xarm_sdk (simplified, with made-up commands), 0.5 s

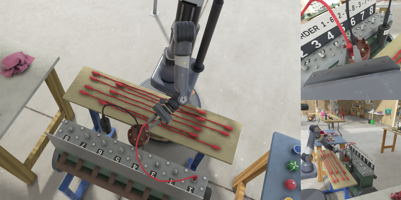R 535 35 118, 81 -47 -36, -50 -87 1, 17. Base. Camera 1100 217 1419, -47 -15 -87, -37 93 4
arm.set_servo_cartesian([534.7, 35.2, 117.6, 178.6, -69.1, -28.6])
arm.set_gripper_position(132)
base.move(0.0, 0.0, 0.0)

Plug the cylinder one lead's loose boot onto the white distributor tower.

arm.set_servo_cartesian([534.2, 35.1, 92.1, 178.7, -69.2, -28.8])
arm.set_gripper_position(3)
base.move(-0.1, 0.1, 0.0)
